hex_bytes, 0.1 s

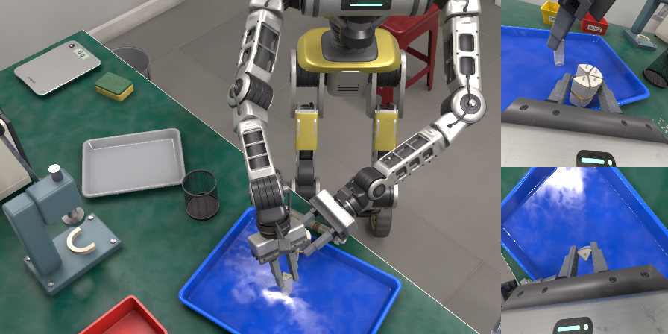R 48 1120 677, 20 91 -37, -88 0 -47, 24. L 83 1141 784, -79 34 -52, -55 0 84, 50. Camera 1936, -2 75 66, 100 3 0

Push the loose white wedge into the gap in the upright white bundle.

8387F376A800800800CDC800800800800800800942
